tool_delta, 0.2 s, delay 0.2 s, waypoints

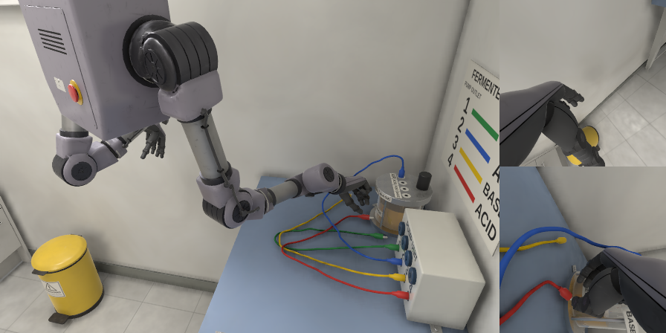R 337 655 852, 57 79 -21, 51 -15 85, 25, tips 15 27 124, 22 67 125, 5 67 126, -11 40 66, -27 38 59. L -382 559 1069, -32 88 -35, -21 -42 -88, 96, tips 15 12 123, 26 -105 124, 5 -106 125, -16 -106 122, -40 -102 103. Base. Camera 713, -2 50 86, 100 4 0

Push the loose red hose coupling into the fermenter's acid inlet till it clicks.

R500501519499481504501t500500500i500500500m500499500r500500500l500500500 L500500500501500500500 B500500500
